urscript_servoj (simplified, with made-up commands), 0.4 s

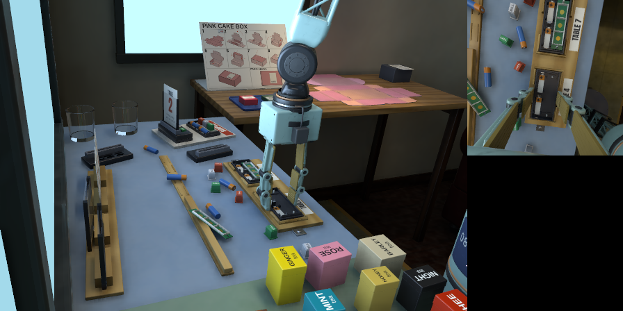R joints 13 36 131 0 12 59, 580 -124 900, 0 0 -100, -95 -33 0, 62. Torso joints 163. Base. Camera 771 754 1402, -7 -91 -41, -100 5 7
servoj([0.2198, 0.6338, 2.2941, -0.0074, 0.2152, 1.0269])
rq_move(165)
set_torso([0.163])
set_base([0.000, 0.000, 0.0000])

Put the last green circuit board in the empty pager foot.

servoj([0.2196, 0.6278, 2.2944, -0.0079, 0.2204, 1.0276])
rq_move(143)
